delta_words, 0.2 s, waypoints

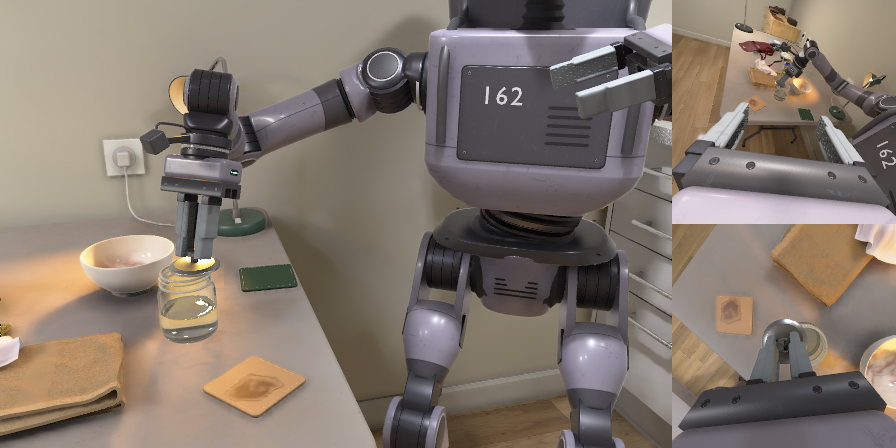R -193 301 748, -12 94 -31, -93 0 38, 19. L 270 85 691, -94 33 10, 4 -17 99, 94. Camera 441, 0 34 94, 100 1 0

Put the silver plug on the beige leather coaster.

R right 30 down 1 near 38 tipnear 1 close 19 L right 0
